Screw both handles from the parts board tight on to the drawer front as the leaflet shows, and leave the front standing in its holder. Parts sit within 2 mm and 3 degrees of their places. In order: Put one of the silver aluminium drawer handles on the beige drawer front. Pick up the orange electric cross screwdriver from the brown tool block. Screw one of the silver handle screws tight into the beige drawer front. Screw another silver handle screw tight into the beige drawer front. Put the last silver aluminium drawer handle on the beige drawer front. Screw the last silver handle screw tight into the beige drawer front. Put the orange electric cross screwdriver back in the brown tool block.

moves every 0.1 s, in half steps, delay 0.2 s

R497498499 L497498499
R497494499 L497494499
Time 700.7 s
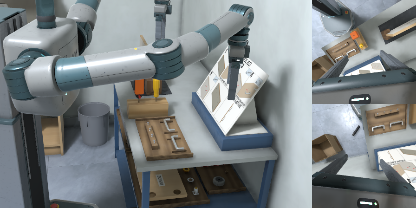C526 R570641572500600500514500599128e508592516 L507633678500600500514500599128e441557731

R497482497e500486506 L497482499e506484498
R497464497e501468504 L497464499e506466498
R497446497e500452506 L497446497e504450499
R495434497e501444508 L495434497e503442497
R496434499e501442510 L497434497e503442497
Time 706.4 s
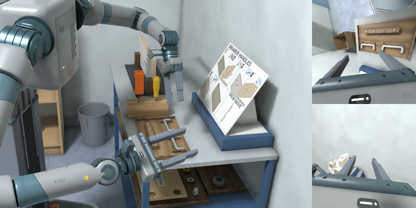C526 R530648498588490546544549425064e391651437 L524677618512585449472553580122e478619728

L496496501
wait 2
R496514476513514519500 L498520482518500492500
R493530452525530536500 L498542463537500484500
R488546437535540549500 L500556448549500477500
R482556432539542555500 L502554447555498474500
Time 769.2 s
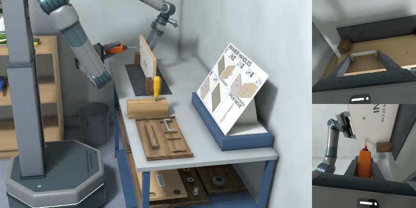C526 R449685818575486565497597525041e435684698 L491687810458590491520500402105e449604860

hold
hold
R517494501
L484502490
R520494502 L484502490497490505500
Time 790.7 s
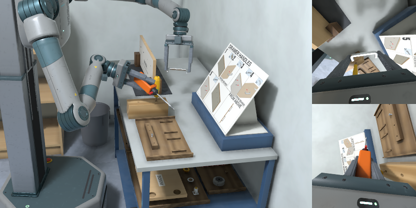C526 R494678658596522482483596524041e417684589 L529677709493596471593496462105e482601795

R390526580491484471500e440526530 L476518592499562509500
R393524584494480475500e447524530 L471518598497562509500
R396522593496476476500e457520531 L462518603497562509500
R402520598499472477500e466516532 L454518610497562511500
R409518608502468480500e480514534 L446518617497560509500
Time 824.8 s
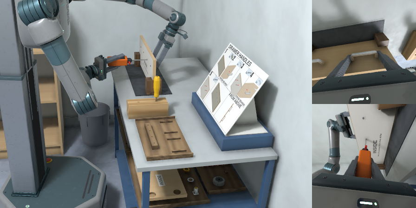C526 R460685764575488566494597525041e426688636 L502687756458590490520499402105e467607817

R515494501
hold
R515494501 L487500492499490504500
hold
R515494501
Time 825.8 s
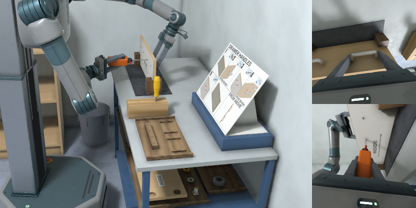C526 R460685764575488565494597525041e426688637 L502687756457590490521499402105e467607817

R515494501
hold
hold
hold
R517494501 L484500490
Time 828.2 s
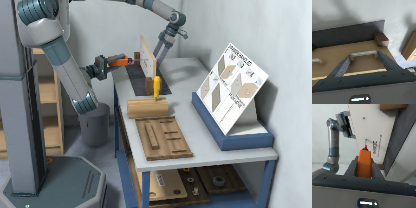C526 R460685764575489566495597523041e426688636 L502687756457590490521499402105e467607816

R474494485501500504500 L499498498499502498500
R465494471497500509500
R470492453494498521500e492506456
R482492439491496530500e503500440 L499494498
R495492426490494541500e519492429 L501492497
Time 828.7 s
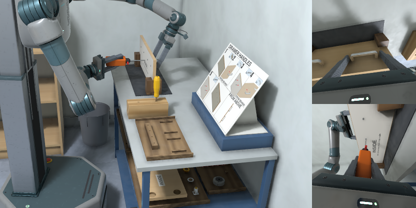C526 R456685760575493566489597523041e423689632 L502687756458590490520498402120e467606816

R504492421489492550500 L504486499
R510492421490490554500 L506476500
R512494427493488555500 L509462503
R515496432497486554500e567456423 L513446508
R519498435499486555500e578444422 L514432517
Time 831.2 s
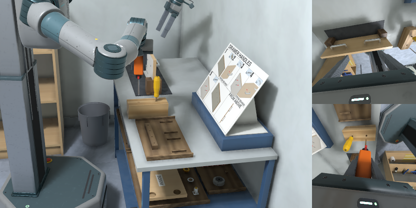C526 R484664674501587550400501501041e464612558 L508650773458590490520498402120e463588823

R499504498
hold
hold
hold
R497498499
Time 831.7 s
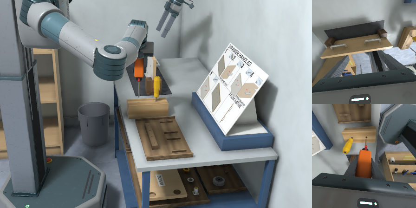C526 R485666674501587549400501500041e463612559 L508650773458590490520498402120e463588823

hold
R497498499
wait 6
R498500501
R497506499
R497514499501500502500
R497520499
R497528499
R497532499
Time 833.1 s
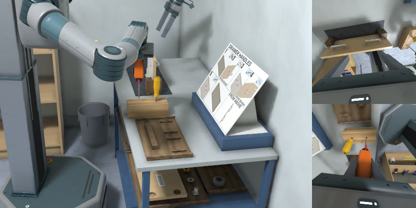C526 R485668674500587549400500500041e463614559 L508650773458590490520498402120e463588823

R497540499
R497546499
R497552499
R497554499
R497550499
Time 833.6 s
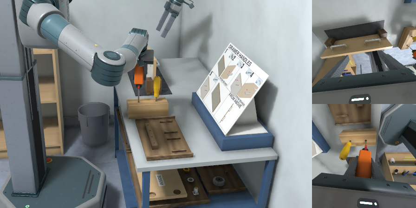C526 R485677674500587549400500500041e461619559 L508650773458590490520498402120e463588823

R497540499
R497526499
R497514499
hold
hold
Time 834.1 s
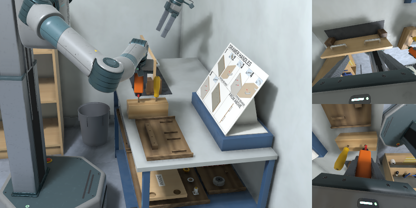C526 R485686674500587549400500500041e460624560 L508650773458590490520498402120e463588823

hold
R497498499500500500522
hold
hold
hold
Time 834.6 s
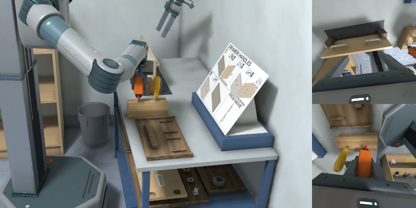C526 R485687674500587549400500500063e460624560 L508650773458590490520498402120e463588823

hold
R499492496
R498482494e506482498
R498464488500500500503
R498448482500500500514
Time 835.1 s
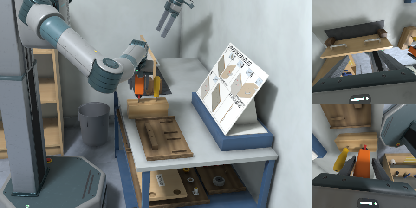C526 R485686673500587549400500501063e460623559 L508650773458590490520498402120e463588823

R498424473
R496406470500500500521
R497388465
R496380461500500500516
R496382463
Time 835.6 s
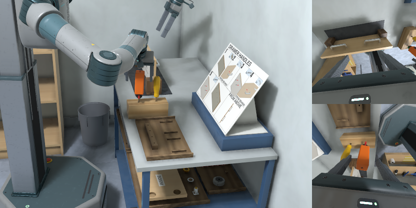C526 R485670668500587549400500501098e459613554 L508650773458590490520498402120e463588823

R496394468500500500505
R496420476
R497446484
R498472492
R498488494
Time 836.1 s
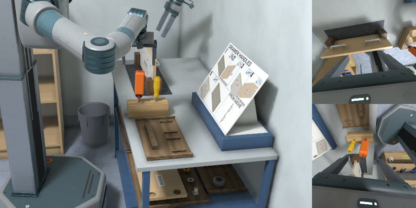C526 R484650662501587549400500501119e457602549 L508650773458590490520498402120e463588823

hold
hold
hold
R498498501
hold
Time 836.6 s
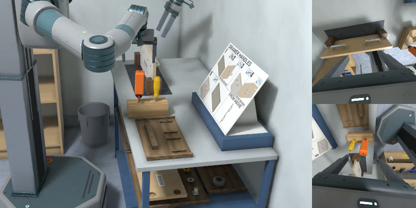C526 R485648661501587549400500501119e456601549 L508650773458590490520498402120e463588823

hold
hold
hold
hold
hold
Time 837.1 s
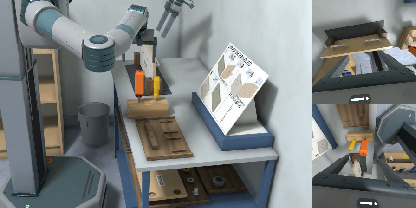C526 R485648661501587549400500501119e456601549 L508650773458590490520498402120e463588823

done
